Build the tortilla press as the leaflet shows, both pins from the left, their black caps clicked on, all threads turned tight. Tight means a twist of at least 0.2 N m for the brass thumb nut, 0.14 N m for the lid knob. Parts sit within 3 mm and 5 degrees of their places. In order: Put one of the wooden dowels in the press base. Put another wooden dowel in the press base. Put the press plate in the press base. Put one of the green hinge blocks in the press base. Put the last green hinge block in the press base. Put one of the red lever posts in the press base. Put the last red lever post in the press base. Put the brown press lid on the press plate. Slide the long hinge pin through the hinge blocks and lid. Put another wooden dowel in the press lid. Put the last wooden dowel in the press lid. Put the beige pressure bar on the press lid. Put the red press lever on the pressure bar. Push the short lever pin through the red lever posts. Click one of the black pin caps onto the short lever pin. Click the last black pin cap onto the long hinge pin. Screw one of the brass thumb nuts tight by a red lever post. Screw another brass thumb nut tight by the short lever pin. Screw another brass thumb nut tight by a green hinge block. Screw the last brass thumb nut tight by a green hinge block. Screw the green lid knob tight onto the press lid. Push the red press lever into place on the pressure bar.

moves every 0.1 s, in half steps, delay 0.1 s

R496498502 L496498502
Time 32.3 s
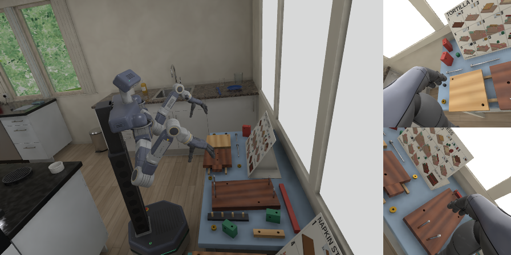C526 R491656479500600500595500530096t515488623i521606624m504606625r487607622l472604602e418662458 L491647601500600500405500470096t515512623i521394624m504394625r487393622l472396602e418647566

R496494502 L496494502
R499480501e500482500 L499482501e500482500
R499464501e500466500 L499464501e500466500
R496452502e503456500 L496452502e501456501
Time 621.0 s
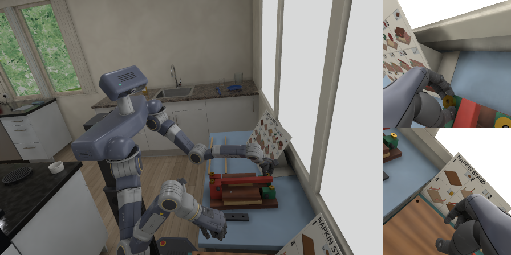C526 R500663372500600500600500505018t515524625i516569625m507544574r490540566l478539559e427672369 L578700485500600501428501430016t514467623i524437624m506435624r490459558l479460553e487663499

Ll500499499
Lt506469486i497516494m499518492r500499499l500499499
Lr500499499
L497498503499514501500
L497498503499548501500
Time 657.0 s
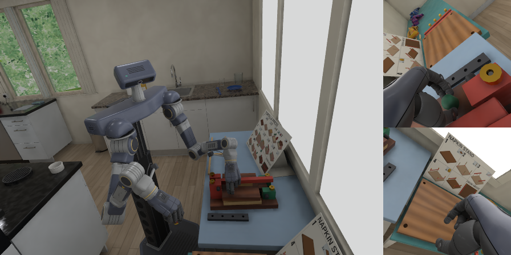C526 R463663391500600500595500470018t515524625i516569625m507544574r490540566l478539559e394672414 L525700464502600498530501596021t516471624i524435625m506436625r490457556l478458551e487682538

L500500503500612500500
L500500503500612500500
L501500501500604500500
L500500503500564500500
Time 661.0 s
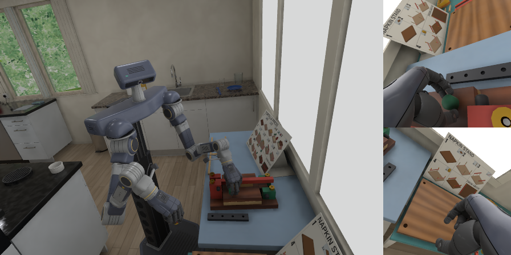C526 R463663391500600500595500470018t515524625i516569625m507544574r490540566l478539559e394672413 L525700462499600500454499589025t516473625i524434626m507433625r490460564l478461558e478686540

L499500501500436497500t500499499i499502499m500502499
L500500503501484499500t501495498i499503499m500504498
L502500504501542501500t502489497i499504498m499506497r500500497l501499498
L502500504501588501500t502487497i499505499l501499497
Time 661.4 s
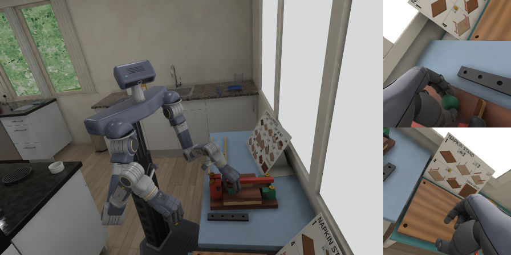C526 R463663391500600500595500470018t515524625i516569625m507544574r490540566l478539559e394672413 L525700461500600500428500569022t515472624i524435625m507434625r490460565l478461559e474687539

L502500504500608500500t501488497r500500497
L500498503499612499500i499506499r500500497l501499498
L501498501500614500500t499490497i499507498r500500497l501500498
L501498501499614501500l500500498
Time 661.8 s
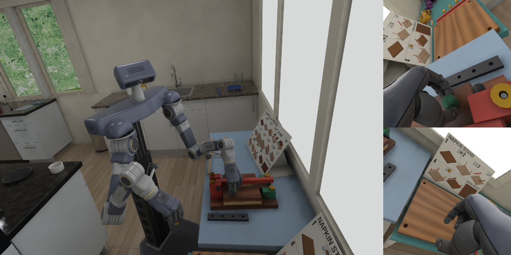C526 R463663391500600500595500470018t515524625i516569625m507544574r490540566l478539559e394672413 L525700462500600501498499600021t517470624i524435626m506435625r490460561l479460556e481685539

L501498501499614501500r500500497l500500498
L501498501499612501500t499492498i499504499m500503499
L501498501499612501500t500497500i500501500m500501500r500499500l501500500
L500498500497598500500t500501500i500499500m500499500r500500502l500500501
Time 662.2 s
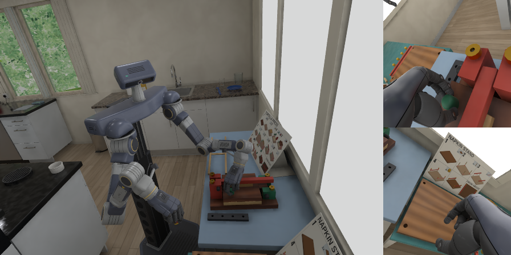C526 R463663391500600500595500470018t515524625i516569625m507544574r490540566l478539559e394672414 L526700462500600501580500560021t517471624i524435625m506435625r491460559l479460554e501669529

L500498500499520499500t500502500i500498500m500498500
L497498503500436500500t499503500i500498500m500497500l500500501
L496498507500396500500m500498500
L497498509500390500500
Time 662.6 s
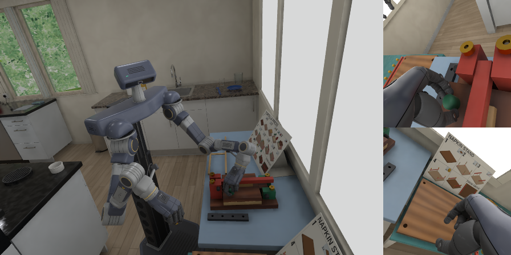C526 R463663391500600500595500470018t515524625i516569625m507544574r490540566l478539559e394672414 L526700462500600500562499578027t517474624i524432626m506432625r491460561l479460555e497674533

L497498503499390501500i500499500r500500502l500500501
L499498501499388501500t499500500l500500502
L497498500500388500500r500500502
L497498500500390500500t499496500i500505500m501503501r499500504l500501504
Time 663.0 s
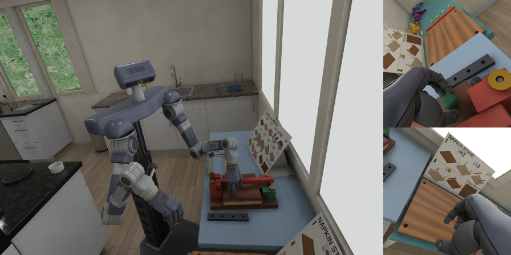C526 R463663391500600500595500470018t515524625i516569625m507544574r490540566l478539559e393672414 L525700462500600500494500600028t516475624i524431626m506432625r491460562l479460556e485683539

L496498502500390500500t499495500i500506500m501504501
L496498502500396500500t499495500i500506500m500504500
L499498501499434499500t500498500i499501499m500500499
L499500501501484499500t501496499i499504499m500504498l501500499
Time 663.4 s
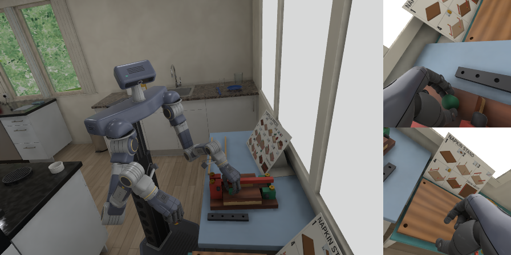C526 R463663391500600500595500470018t515524625i516569625m507544574r490540566l478539559e394672413 L525700461500600500426500567023t514472625i524435626m506433626r490460566l478461560e475687540

L500500503503544500500t502491497i499505498m500506498r500499498l501499498
L502500504501588501500t502488496i499507498m500507498r500500497l501500497
L502500504500608500500l501500497
L500498503499612499500r500500497l501500497
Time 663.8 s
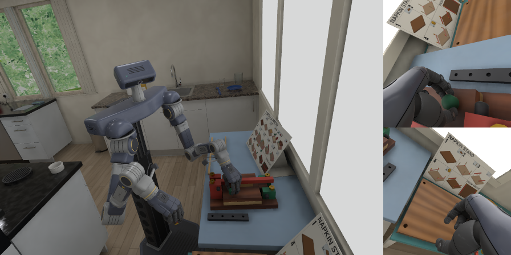C526 R463663391500600500595500470018t515524625i516569625m507544574r490540566l478539559e394672413 L525700462500600501458499591021t516471624i524435625m506435625r490460564l479461557e477687540

L500498503499612501500t500489497r500500497
L500498503499612501500l500500498
L500498503499612501500r500499497l500500498e574442460
L501498501500612500500t500491498i499505499m500504499r500500498
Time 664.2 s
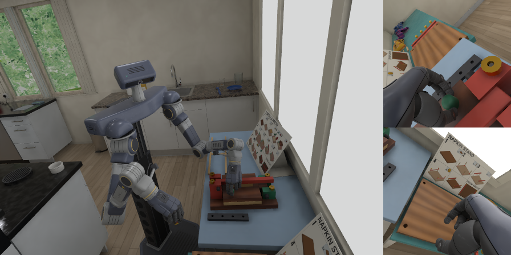C526 R463663391500600500595500470018t515524625i516569625m507544574r490540566l478539559e393672414 L525700462500600501549499587021t516471624i524435625m506435625r490460560l479461554e494677535

L501498501500612500500t500497500i500502500m500501500r500500501l501500500
L501498501499604501500t500501500i500499500m500499500l500500501
L500498503499566501500t499502500i500498500m500498500
Lt499503500i500498500m500497500l500500501
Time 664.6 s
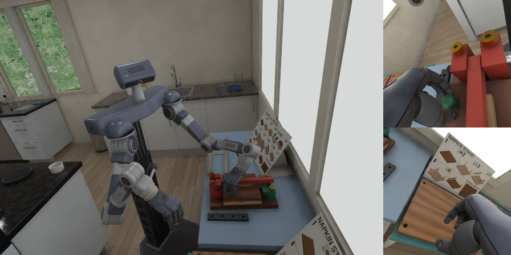C526 R463663391500600500595500470018t515524625i516569625m507544574r490540566l478539559e393672414 L526700461499600500592500538023t517472624i524434626m506434625r490460561l479461555e504664526

hold
L499498504t500501500
L499498501499492499500i500499500r500500501l501500501
L499500501499454499500t499501500r500500502l500500502
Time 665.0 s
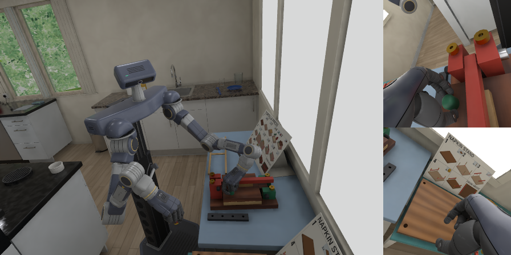C526 R463663391500600500595500470018t515524625i516569625m507544574r490540566l478539559e393672414 L526700462500600500594500535027t516474624i524432626m506432625r490460561l479461555e505662524

L497500503500412500500r500499503l500500503
L497500506500392500500r500499503l500500502
L497498506500388500500r500500502l500500502
L496498504500388500500r500500502
